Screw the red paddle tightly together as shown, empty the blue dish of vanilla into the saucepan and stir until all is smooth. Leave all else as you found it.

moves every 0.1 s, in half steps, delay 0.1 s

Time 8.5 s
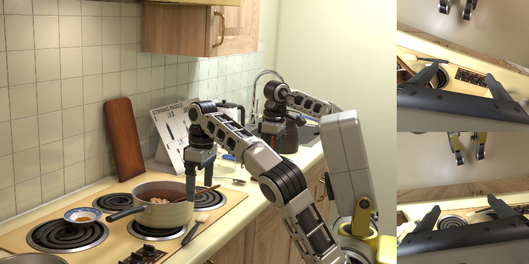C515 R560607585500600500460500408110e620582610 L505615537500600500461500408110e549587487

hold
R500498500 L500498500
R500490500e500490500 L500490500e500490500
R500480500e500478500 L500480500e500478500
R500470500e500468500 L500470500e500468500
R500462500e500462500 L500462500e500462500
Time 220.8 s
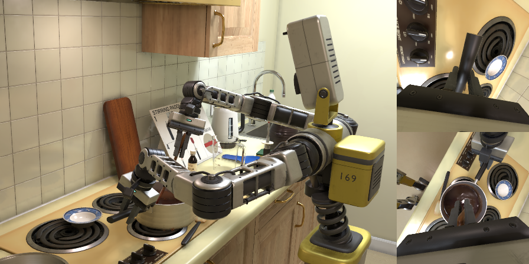C515 R492608594482591462405473482009e558580658 L452646558463591520423458549023e510596486

R558498521501500486500
R524502509502500490500
hold
hold
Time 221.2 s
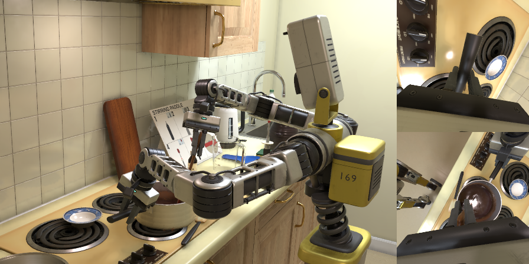C515 R502608597489592463403481482009e560580663 L452646558463591520423458549023e510596486

hold
R500500500
hold
hold
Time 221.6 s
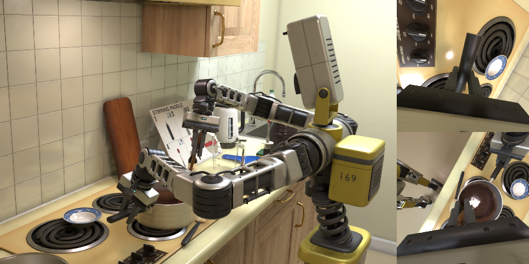C515 R502608597489592463403481482009e560580662 L452646558463591520423458549023e510596486

hold
hold
hold
hold
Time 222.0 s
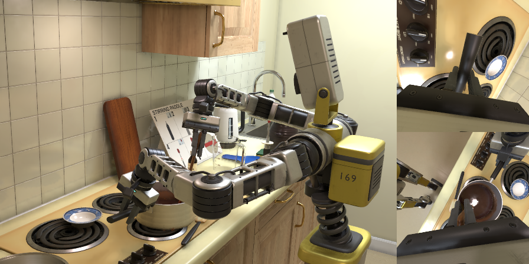C515 R502608597489592463403481482009e560580663 L452646558463591520423458549023e510596486

hold
hold
hold
hold
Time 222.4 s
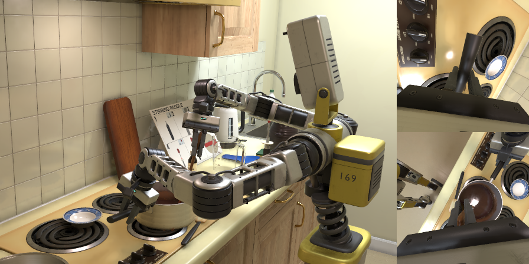C515 R502608597489592463403481482009e560580663 L452646558463591520423458549023e510596486

hold
hold
hold
hold
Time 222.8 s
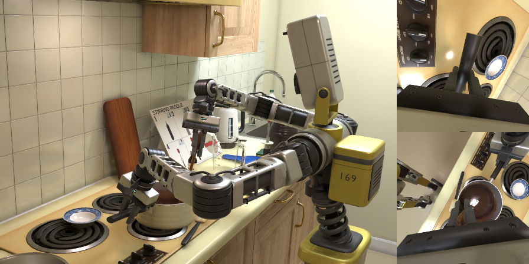C515 R502608597489592463403481482009e560580663 L452646558463591520423458549023e510596486

hold
hold
hold
hold
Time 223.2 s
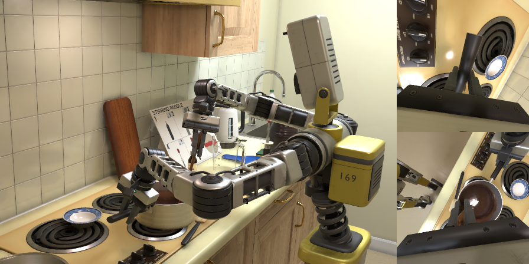C515 R502608597489592463403481482009e560580663 L452646558463591520423458549023e510596486

hold
hold
hold
hold
